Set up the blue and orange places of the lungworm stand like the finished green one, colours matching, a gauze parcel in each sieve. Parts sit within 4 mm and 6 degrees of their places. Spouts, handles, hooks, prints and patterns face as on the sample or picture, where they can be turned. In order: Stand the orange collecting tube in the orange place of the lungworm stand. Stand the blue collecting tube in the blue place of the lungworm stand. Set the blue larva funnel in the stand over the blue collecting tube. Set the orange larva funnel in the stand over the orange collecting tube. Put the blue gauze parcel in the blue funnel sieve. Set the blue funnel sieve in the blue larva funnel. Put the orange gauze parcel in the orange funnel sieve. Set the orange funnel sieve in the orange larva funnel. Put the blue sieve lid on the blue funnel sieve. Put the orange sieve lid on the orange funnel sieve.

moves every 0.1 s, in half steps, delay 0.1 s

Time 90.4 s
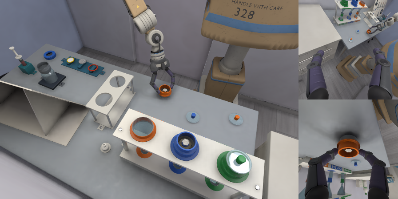C553 R515661386522587456590500544051t500466646i500534647e472572457 L677583355424561480450464579126t500575646i500426647e740529430

Rt500504499i500493499
Rt500509498i500486497
Rt500512497i500482496
R500496502
R500484500t500512497i500483496
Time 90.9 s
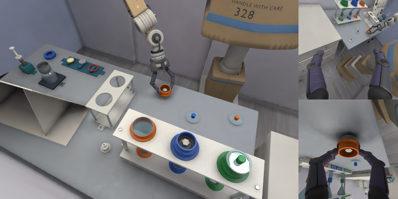C553 R515661387521587456590500544048t500468646i500532646e472572457 L677583355424561480450464579126t500575646i500426647e740529430

R500468498500502500500
R499448490500508500500
R495432476498510500500
R489422461500512500500
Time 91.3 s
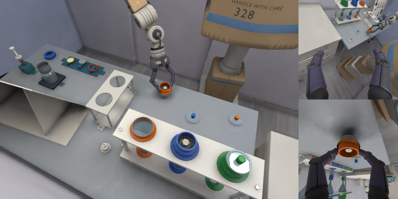C553 R515656386521587456591500542047t500468646i500532646e472571458 L677583355424561480450464579126t500575646i500426647e740529430

R485420448500514500500
R482420440500514500500
R481420436500514500500
R479424434500514500500
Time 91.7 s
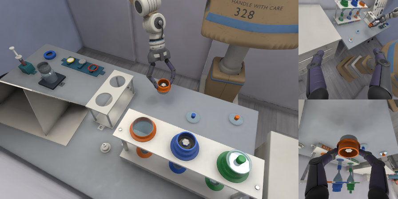C553 R512638375516587453595500532047t500468646i500532646e472565452 L677583355424561480450464579126t500575646i500426647e740529430

R479426432500514500500
R479428430500514502500
R478432428500514502500
R478434426498514500500
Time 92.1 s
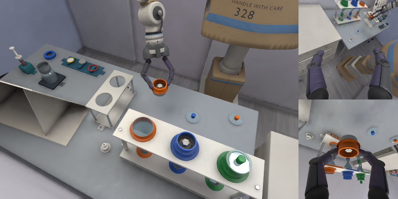C553 R507624361512587452597499523047t500468646i500532646e475557440 L677583355424561480450464579126t500575646i500426647e740529430

R476434425498516500500
R476438425500518502500
R475442421498518502500
R475448417498518502500
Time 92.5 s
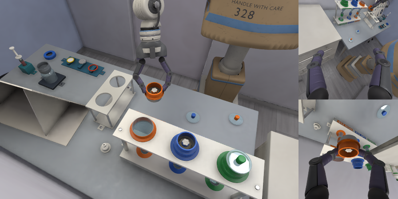C553 R501608342506587452599499510047t500468646i500532646e481549427 L677583355424561479450464579126t500575646i500426647e740529430

R475458417498520502500
R478476424498520502500
R479492432498520500500
R483508450498516502500
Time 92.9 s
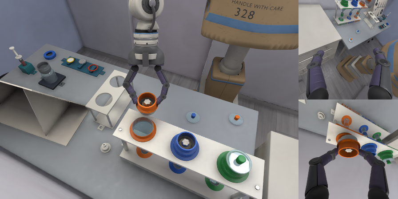C553 R497600325499587451600499498047t500468646i500532646e494543411 L677583355424561479450464579126t500575646i500426647e740529430

R487520463498512502500
R491520481
R495516493498504500500
R498508498
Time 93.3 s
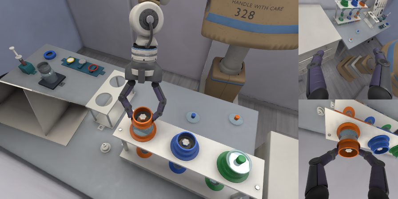C553 R493603314494587452599500487047t500468646i500532646e502545402 L678583355424561480450464579126t500575646i500426647e740529431

hold
hold
hold
hold
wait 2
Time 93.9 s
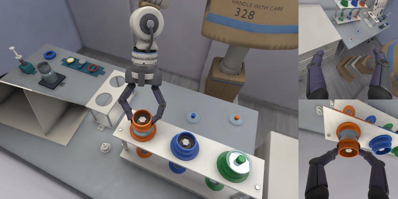C553 R493604313493587451599500486047t500468646i500532646e502546402 L677583355424561480450464579126t500575646i500426647e740529430

R499498506
hold
R499496506
hold
R499498504
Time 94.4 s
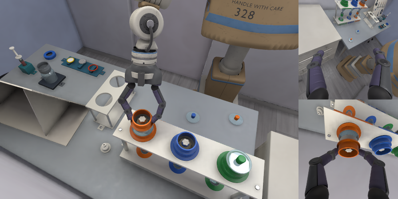C553 R493604314493587451599500486047t500468646i500532646e502546402 L677583355424561480450464579126t500575646i500426647e740529430

hold
R499504504
R501510504
R500516502
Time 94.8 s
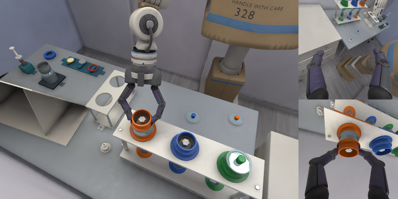C553 R493605314493587451599500486047t500468646i500532646e502546402 L677583355424561480450464579126t500575646i500426647e740529430

R498520502
R499520504
R499520504
R499516504
